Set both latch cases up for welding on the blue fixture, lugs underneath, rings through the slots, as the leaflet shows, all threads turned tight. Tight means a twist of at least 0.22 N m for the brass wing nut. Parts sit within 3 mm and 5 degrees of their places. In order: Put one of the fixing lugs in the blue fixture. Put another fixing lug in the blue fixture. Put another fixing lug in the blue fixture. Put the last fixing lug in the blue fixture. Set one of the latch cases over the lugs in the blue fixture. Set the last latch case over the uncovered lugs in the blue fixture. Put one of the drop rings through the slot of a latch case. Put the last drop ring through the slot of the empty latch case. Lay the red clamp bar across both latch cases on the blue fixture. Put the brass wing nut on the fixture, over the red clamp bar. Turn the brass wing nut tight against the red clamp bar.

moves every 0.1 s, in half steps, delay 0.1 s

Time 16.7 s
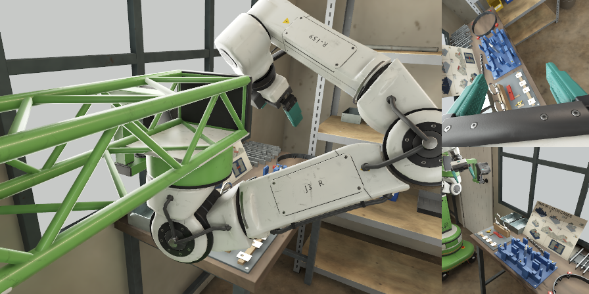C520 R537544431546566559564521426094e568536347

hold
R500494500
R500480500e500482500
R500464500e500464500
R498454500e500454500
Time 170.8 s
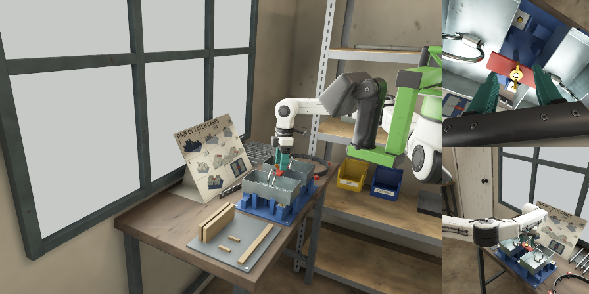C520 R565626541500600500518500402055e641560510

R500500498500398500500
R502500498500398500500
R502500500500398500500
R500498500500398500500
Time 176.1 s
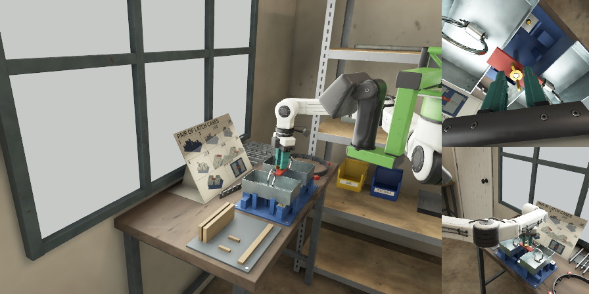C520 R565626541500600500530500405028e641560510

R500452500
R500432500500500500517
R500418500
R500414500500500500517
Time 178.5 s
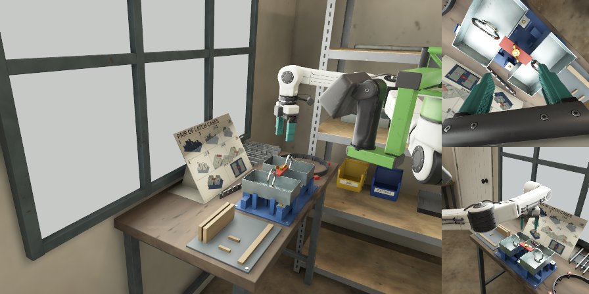C520 R565595541500600500530500405071e640544507

done
